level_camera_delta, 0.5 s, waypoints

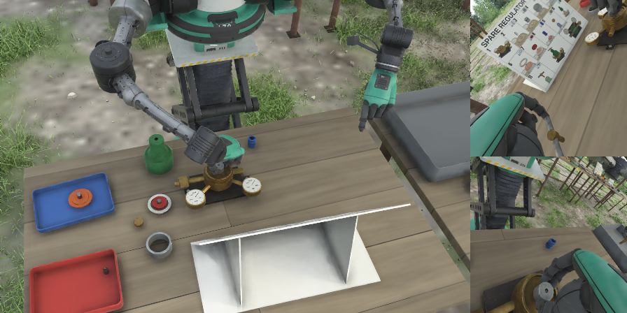R -7 888 716, -5 100 4, 55 0 83, 19, tips 15 30 125, 25 64 126, 7 64 125, -10 43 56, -22 42 51. L 382 840 857, 0 100 1, 32 -1 95, 43, tips 15 -8 125, 15 -85 125, 6 -45 63, -10 -43 56, -22 -42 51. Base. Camera 982, 3 76 64, 100 -4 0

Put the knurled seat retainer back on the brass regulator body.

R499501501499525501485t502518495i498490497m500493497r500500500l501499501 L500500500500500500485t501487500i502512500m500500500r500500500l501501500 B500500500
